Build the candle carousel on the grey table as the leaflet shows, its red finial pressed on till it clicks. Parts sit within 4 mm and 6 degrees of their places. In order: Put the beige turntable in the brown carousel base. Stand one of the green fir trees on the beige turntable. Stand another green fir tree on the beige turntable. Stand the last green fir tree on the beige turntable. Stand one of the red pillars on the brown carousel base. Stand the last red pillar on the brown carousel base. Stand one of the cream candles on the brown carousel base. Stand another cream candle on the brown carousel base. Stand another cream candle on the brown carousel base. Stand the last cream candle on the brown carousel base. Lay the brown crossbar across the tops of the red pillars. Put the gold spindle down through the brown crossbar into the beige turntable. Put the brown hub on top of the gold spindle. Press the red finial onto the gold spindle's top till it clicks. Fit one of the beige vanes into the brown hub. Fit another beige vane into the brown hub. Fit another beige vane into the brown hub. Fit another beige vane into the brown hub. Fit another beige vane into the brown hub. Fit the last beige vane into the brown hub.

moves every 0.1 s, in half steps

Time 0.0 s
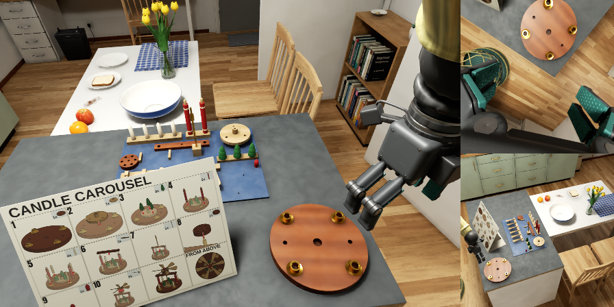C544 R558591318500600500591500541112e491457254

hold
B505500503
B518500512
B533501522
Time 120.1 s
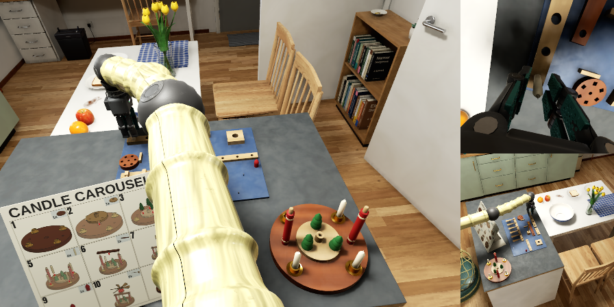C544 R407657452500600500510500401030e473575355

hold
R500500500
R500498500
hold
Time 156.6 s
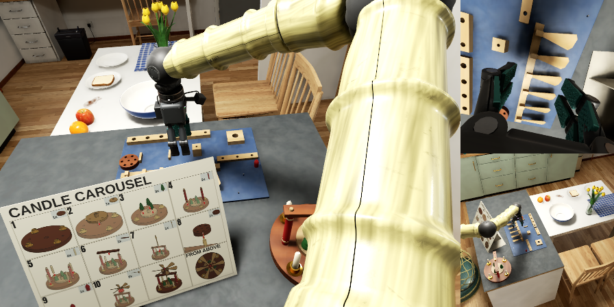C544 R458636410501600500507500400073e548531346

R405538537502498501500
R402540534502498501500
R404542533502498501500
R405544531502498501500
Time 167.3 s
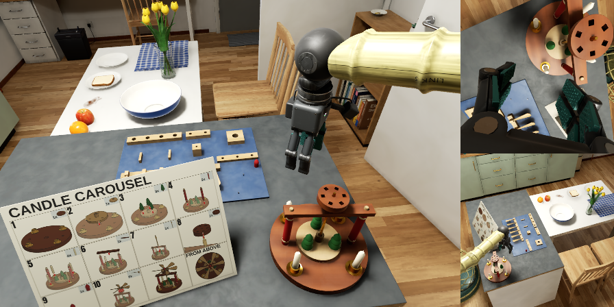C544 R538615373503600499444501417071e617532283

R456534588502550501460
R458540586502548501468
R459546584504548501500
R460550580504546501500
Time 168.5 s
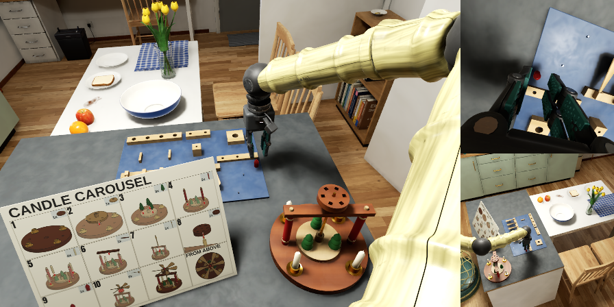C544 R517653418501600500401501488029e578537332

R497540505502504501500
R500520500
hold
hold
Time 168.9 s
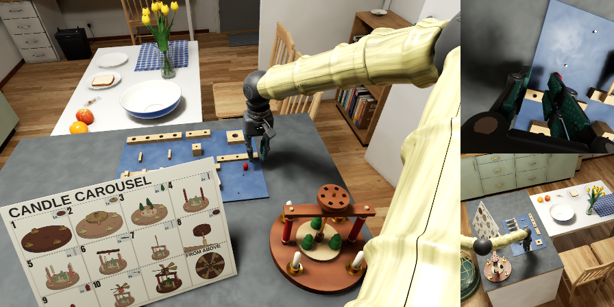C544 R517657418500600500401500489029e577540333

hold
hold
R495480497500494500500
R489460495500484500500
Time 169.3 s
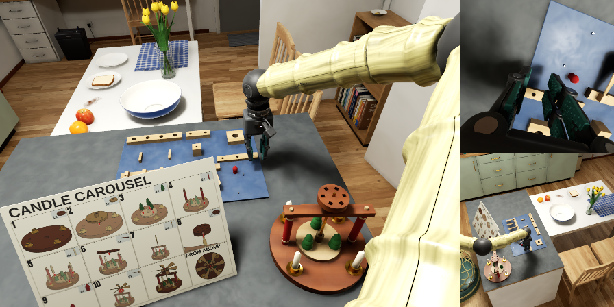C544 R516654418500600500401500486029e577539333

R477456492500466500500
R468464487500450500500
R462480486500444500500
R462492486500442500500
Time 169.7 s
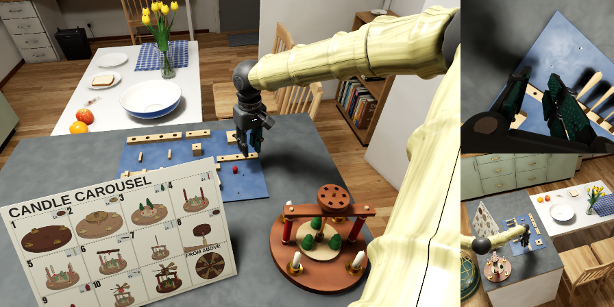C544 R509648415500600501413501451029e577536332

R460504485500440500500
R460512485500442500500
R466526487500450500500
R472534490499458502500
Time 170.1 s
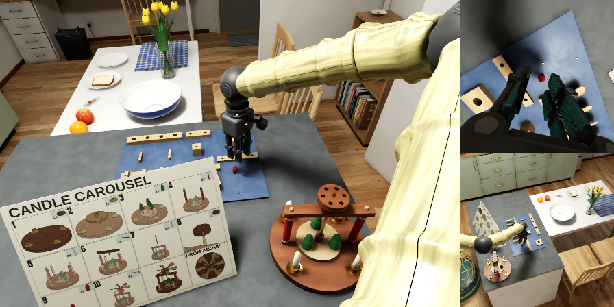C544 R501652413501600501440501420029e575538334

R483536493499472502500
R493530496500488500500
R496516499500496500500
R498504499
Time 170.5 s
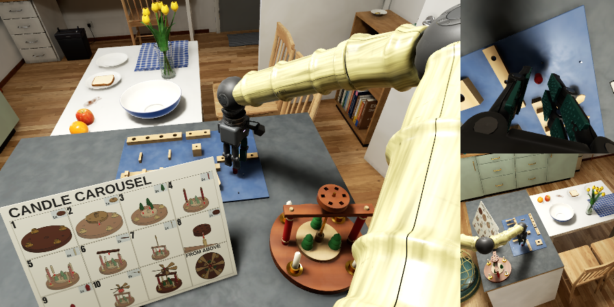C544 R500657412500600500448500414029e573542336

hold
hold
R497514497
R495530497
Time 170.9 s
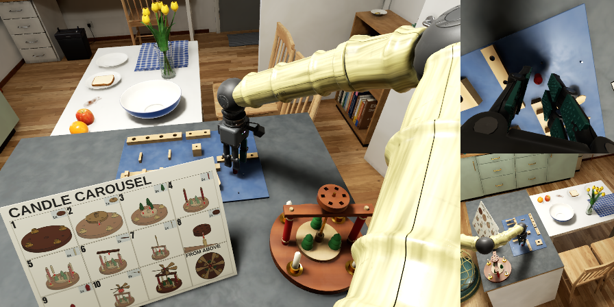C544 R499659412500600500448500414029e573543337

R496538499
R498534501
R498528499
R499520498
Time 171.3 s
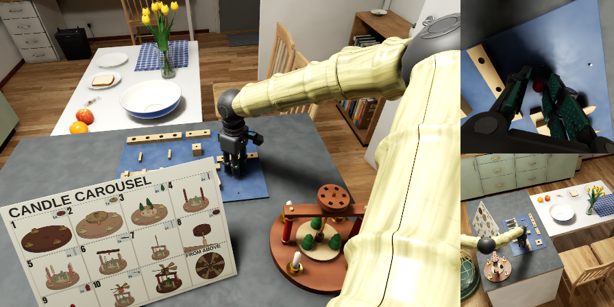C544 R499666412500600500448500414029e571546339

hold
R500502500
R500500500500500500478
hold
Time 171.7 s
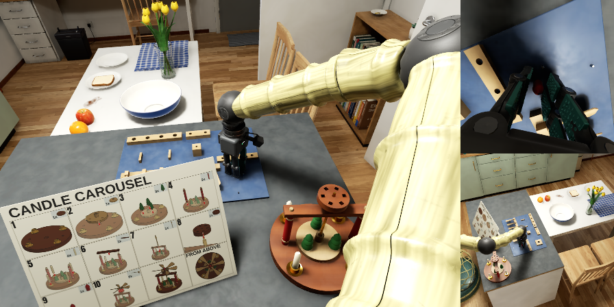C544 R499667412500600500448500414017e571547339

hold
hold
hold
R498498499500500500495
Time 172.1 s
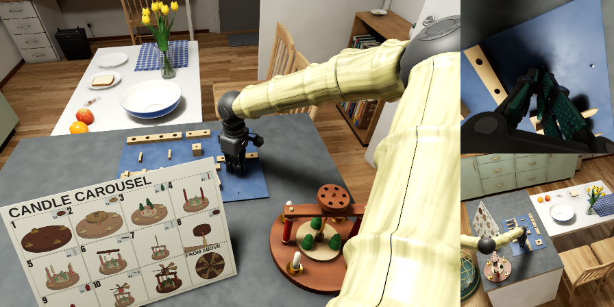C544 R499667412500600500448500414011e571547339

hold
hold
hold
R500478500
R501454496
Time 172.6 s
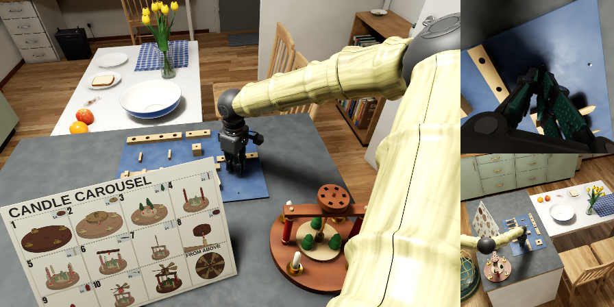C544 R499664412500600500448500414011e572546338

R510430484
R523420469501504498500
R535418455500506500500
R544422445498506499500
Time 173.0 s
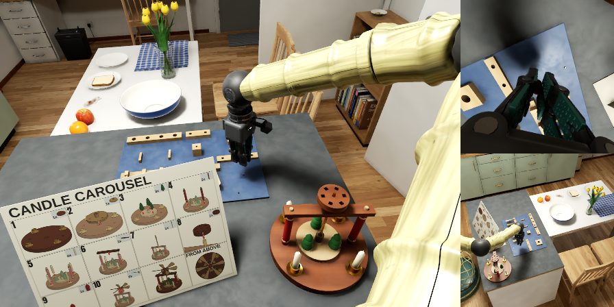C544 R505647404500600501446501416011e580537330

R549428439498506499500
R550434435498506499500
R551438431498508499500
R553440431498508499500
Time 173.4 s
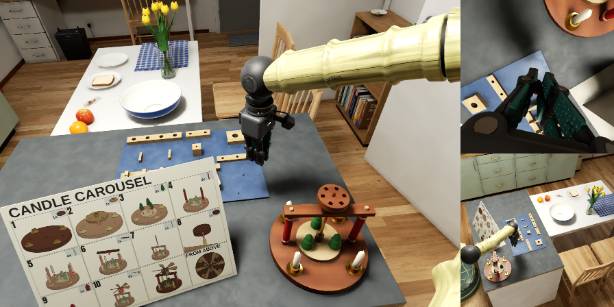C544 R516633390500600502441501419011e595530315

R556444430498508499500
R556446428498508499500
R554448428498508499500
R556450428499508498500e562520413
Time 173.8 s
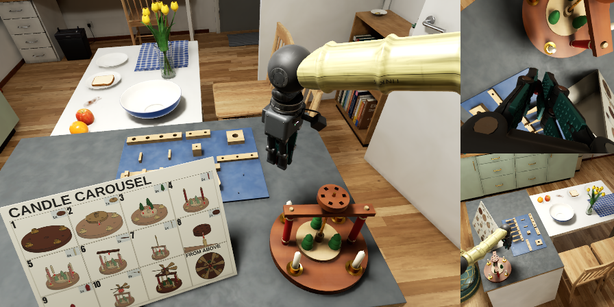C544 R528621374500600502437501423011e610529296

R557452426499508498500
R557454426498508499500
R559458425498508499500
R559464425498508499500
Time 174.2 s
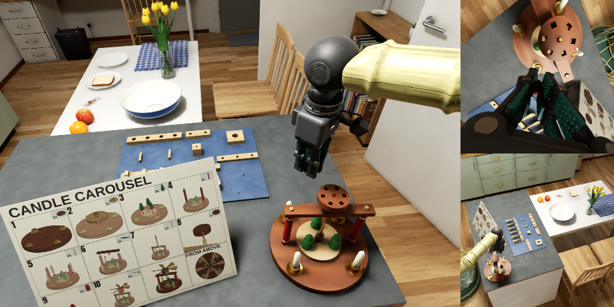C544 R540613360500600502433502426011e623538274

R554474429498508499500
R547484438497506497500
R535500455497504497500
R519512474
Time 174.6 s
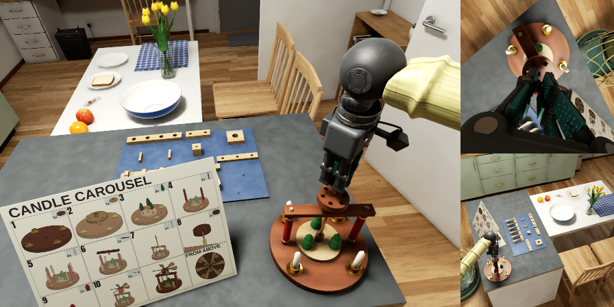C544 R551610347500600502429502429011e631554258

R507512487
hold
R498500499500502500500
hold
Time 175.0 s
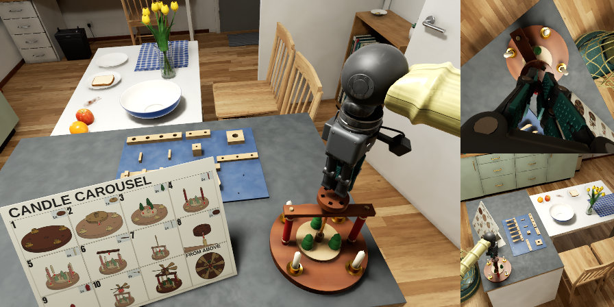C544 R551611346501600501429501430011e632556256

hold
R500500500
R500504500
R498506499
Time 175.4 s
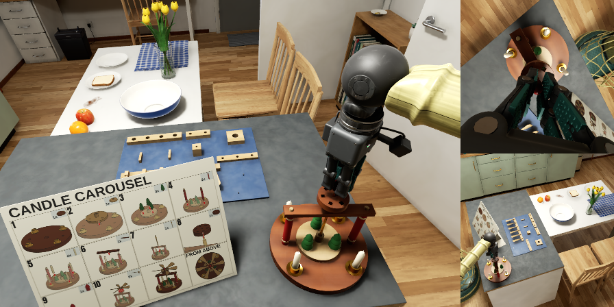C544 R552611346501600501429501430011e632556256

R498508499
R498510499
R500510500
R500510500
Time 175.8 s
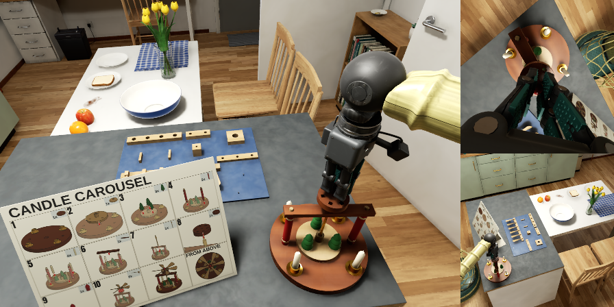C544 R552614346501600501429501430011e632557256

R498510499
R498510499
R498508499
R499508498
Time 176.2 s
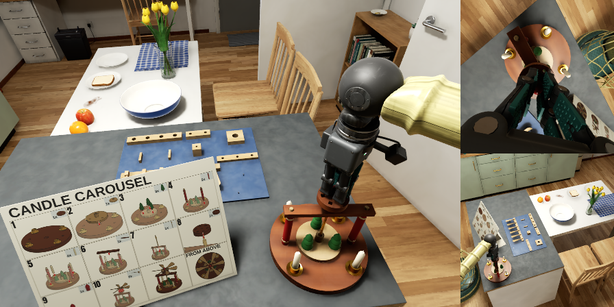C544 R551616346501600501429501430011e632557256

R499506498
hold
R498500499
hold
R499500502
hold
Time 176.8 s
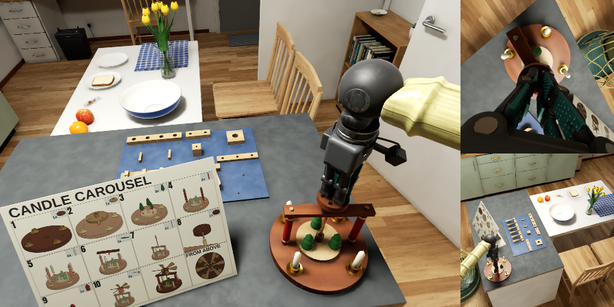C544 R552616346501600501429501430011e632557256

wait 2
R498502499
R498508499
R498514499
R500518500
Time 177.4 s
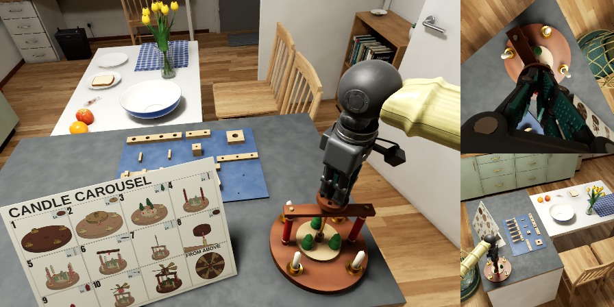C544 R551616346501600502429502430011e632557256

R500518500
R502520499
hold
hold
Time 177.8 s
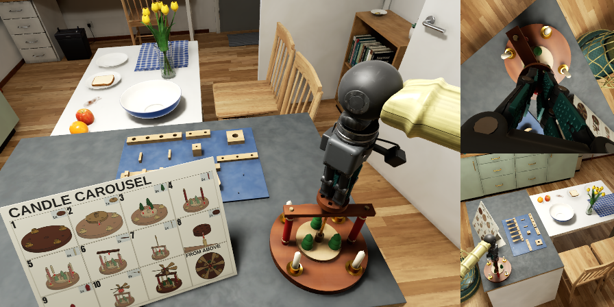C544 R551617345501600502429502430011e632558256

R500522500
hold
hold
hold
R502506501
